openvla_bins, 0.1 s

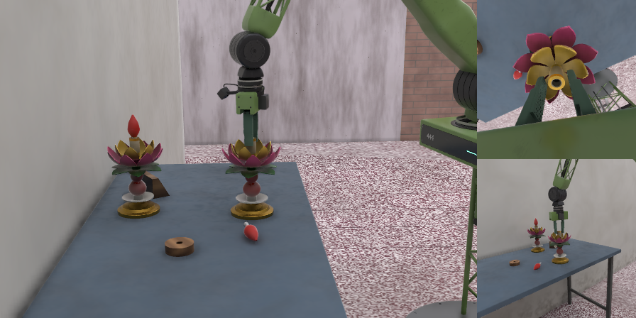R 33 -40 1611, 3 96 26, 26 -26 93, 38. Base. Camera 1333, -2 -97 -26

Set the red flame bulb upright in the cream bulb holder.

128 120 124 130 112 122 93 128 128 128
